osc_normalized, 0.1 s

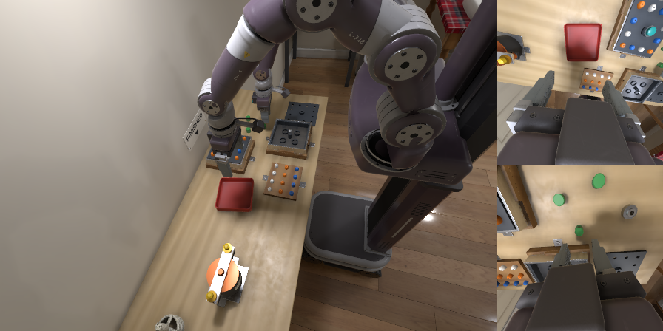R 457 -126 75, -1 0 -100, 11 -99 0, 44. L 457 238 244, 0 0 -100, 0 -100 0, 94. Base. Camera 226 624 800, 26 -54 -80, -95 -27 -12

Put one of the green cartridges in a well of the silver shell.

[0.017, -0.003, -0.048, 0.000, 0.000, 0.000, 0.07, 0.000, 0.000, 0.000, 0.000, 0.000, 0.000, -1.00, 0.000, 0.000, 0.000]
